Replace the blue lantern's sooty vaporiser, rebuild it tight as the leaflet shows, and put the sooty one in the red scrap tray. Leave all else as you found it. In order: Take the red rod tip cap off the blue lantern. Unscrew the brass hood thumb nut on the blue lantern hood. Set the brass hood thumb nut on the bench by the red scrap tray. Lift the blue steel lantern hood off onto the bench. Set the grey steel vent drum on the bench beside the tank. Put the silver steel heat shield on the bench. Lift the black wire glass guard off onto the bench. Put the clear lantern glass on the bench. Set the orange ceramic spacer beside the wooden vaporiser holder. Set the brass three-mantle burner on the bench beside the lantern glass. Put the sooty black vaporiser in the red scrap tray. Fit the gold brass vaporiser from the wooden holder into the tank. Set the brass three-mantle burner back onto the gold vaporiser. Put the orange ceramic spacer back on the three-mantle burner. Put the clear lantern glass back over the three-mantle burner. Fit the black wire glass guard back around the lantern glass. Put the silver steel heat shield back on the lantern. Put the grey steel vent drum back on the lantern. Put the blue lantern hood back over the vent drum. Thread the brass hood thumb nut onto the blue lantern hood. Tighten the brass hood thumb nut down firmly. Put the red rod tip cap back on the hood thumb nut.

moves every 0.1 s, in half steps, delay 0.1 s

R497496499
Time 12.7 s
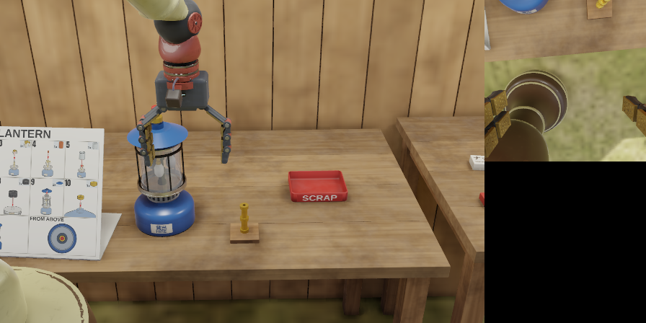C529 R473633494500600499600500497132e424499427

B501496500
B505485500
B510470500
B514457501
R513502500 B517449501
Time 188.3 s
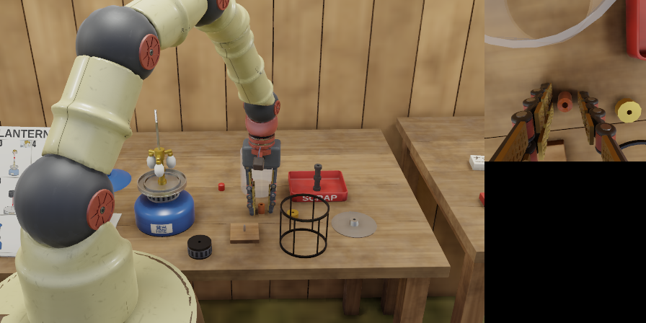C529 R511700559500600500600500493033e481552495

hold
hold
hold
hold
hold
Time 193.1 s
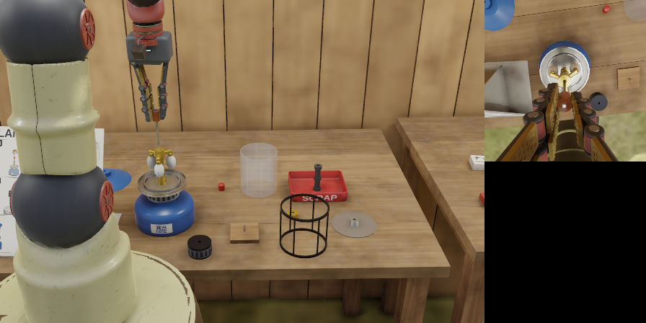C529 R450631551500600500600500493015e444507461

hold
hold
R503496497
hold
hold
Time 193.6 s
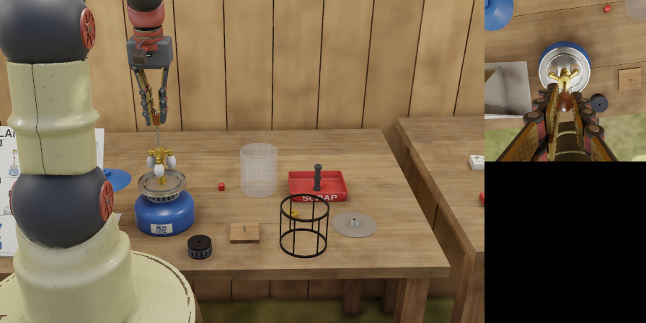C529 R450633551500600500600500493015e445507462

hold
R501514497
R501532497
R502548499
R502552499
R501550497
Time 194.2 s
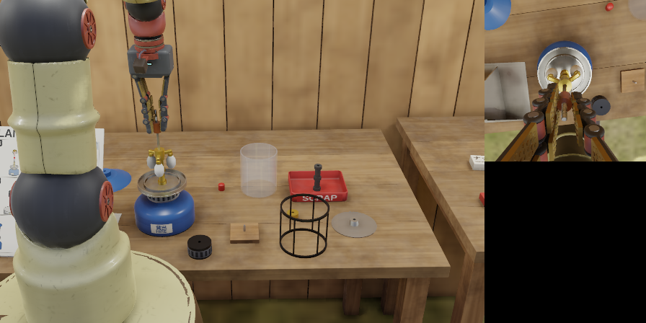C529 R450639551500600500600500493015e445510465

R501540496
R501526497
R501514497500500500518
R501504497
R501500497
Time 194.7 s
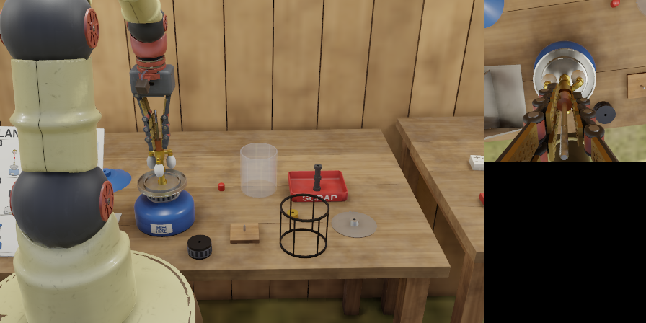C529 R450650551500600500600500493015e445514469

Re500496513
hold
hold
hold
hold
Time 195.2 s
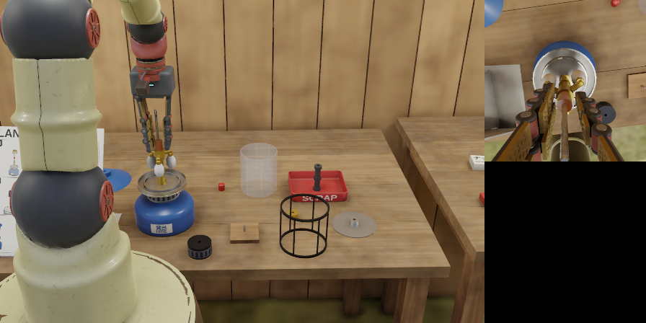C529 R450650551500600500600500493031e445513470

hold
hold
R501474497
R501446497
R501414497
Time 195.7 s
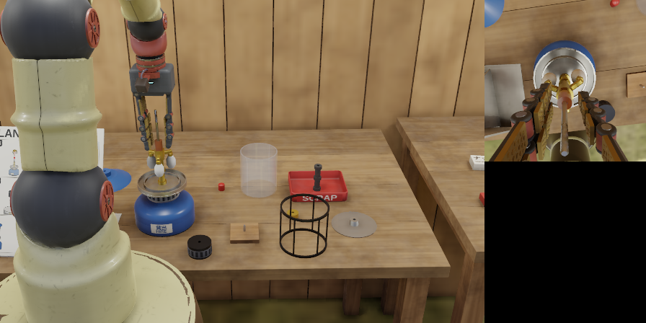C529 R450647551500600500600500493033e445513469

R504394499
R510388503
R523398511500500500540
R553434530500500500540
R583470549498500501540
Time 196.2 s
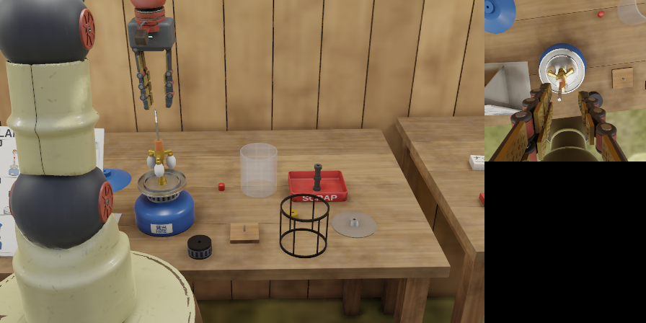C529 R453621553501600501600499493033e445505459

R599498559498500501540
R601508560500500500540
R598512557502500499540
R596518556502500499540
R593530554501500497540
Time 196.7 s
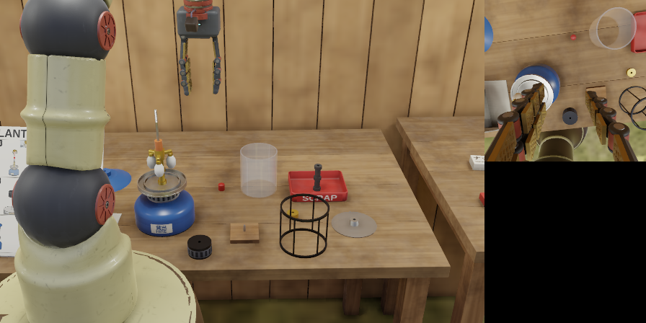C529 R478622569499600500600501493056e455512471

R591542553501500497540
R586554551501500497540
R578566547502500499540
R567578540
R555590531
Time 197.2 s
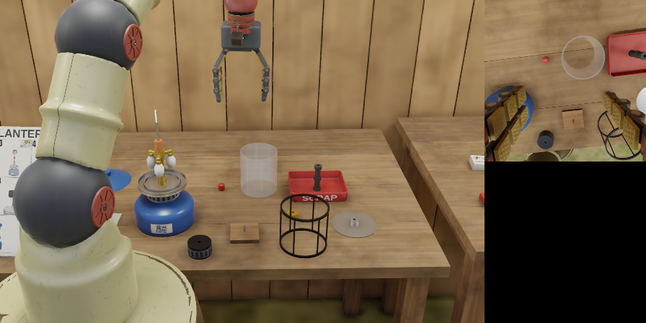C529 R500636583499600499600501493101e468528488

R542600523
R529604517
R516600509
R508588504
R502564499
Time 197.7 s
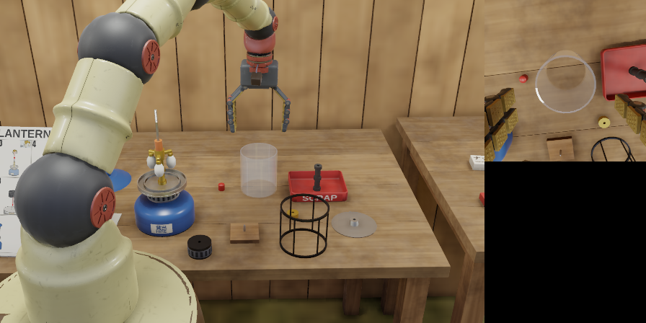C529 R510663589499600499600501493119e476547499

R499540496
R499518496
hold
hold
hold
hold
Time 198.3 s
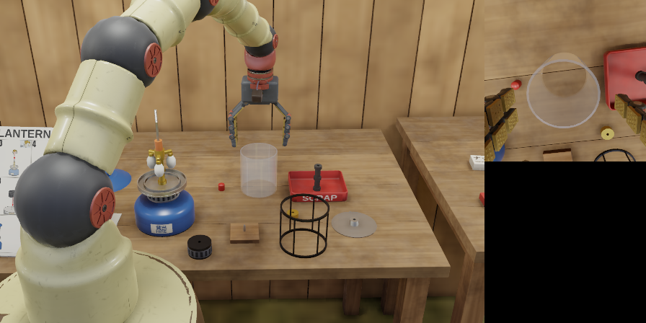C529 R510671589500600500600500493119e477552501

R497496499
R496496499
hold
R495496498
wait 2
R497508497
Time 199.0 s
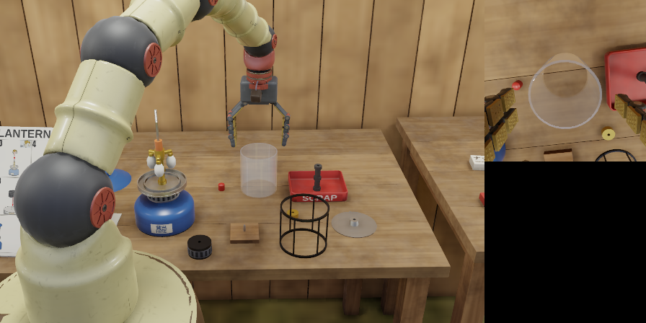C529 R509671589500600500600500493119e476552501

R497522497
R497534497
R497532499
R497524499
R499514498
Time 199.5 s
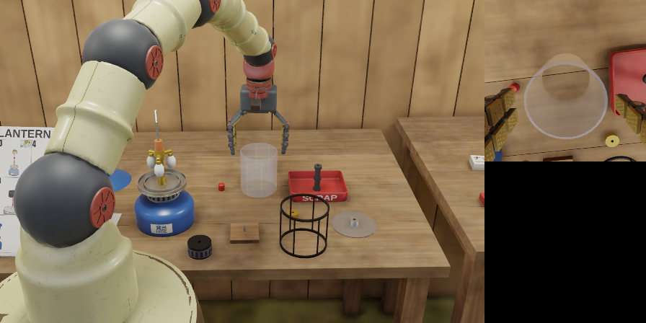C529 R509677589500600500600500493119e477556503

hold
hold
R497496497
R497498497499500498474
hold
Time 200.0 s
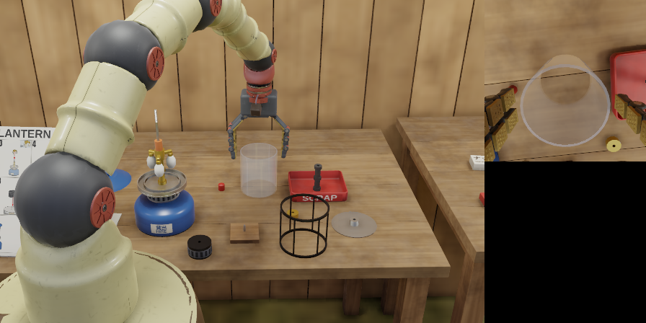C529 R509680589500600500600500493119e477557503

hold
hold
hold
hold
hold
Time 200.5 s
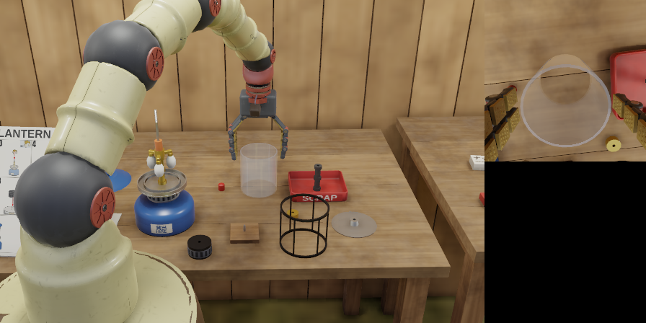C529 R509680589500600500600500493111e477557503

hold
hold
hold
R497496499500500500492
hold
hold
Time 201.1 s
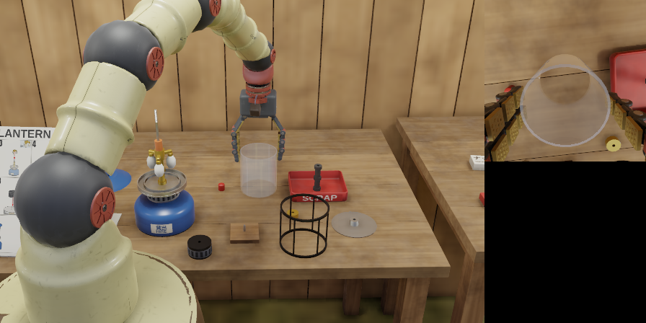C529 R509680589500600500600499493099e477557503

hold
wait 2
R497474497
R497448497
R497412497
R495392493
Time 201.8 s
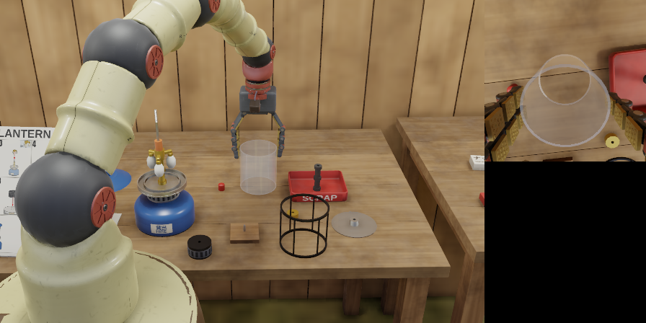C529 R509676589500600500600500493099e476554502

R491380493
R487382492
R482386490
R476388485
R470388481
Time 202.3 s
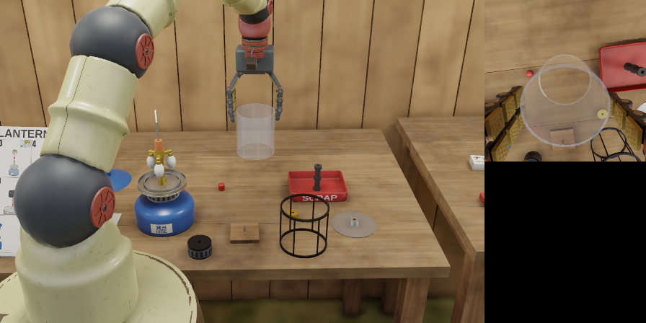C529 R507647587501600500600499493099e473538494

R462390475
R453396470
R448402465
R440408462
R430416457501500502500
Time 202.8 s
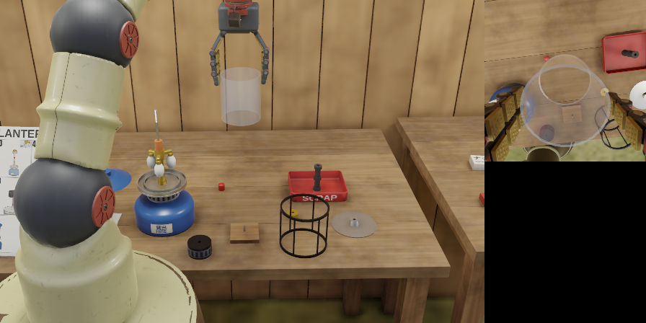C529 R497620581501600500600499493099e465522483

R424426452
R418436446
R413450444498500501500
R408460443
R406470442
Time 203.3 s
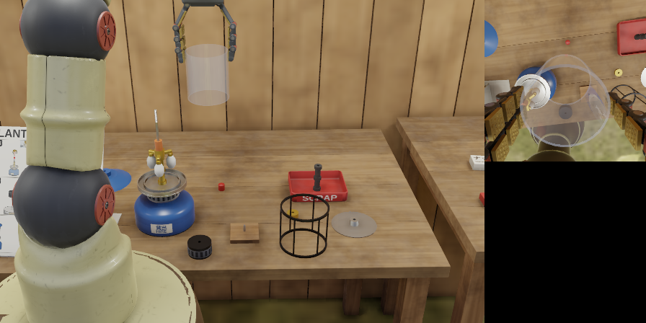C529 R477603568501600501600499493099e454508467

R407478441
R414488443
R428494451
R450504465
R472508480
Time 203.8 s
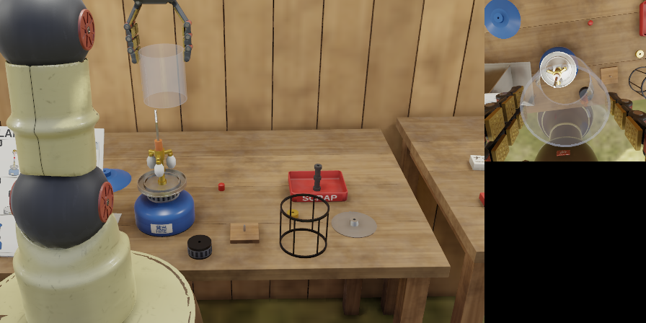C529 R454599553501600501600499493099e445500452

R490506491
R499500496
hold
hold
hold
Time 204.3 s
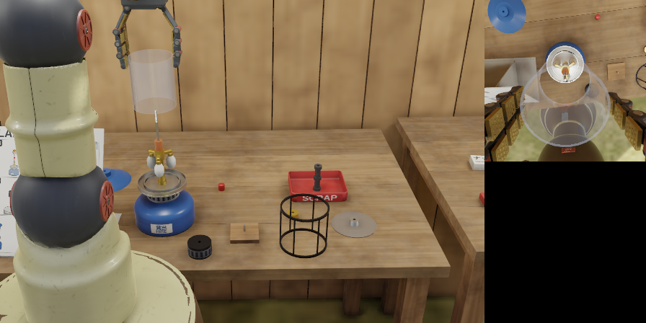C529 R450601551500600500600500493099e444500450

hold
R504496499
R506496498
hold
hold
